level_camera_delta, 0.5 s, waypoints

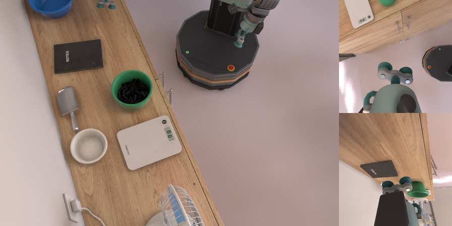R -255 1043 967, -18 92 -35, 97 22 10, 40. L 264 950 728, -29 94 -17, 20 24 95, 40. Camera 2018, 1 91 42, 100 -1 0

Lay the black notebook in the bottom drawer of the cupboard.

R406595406511477521500 L500500500
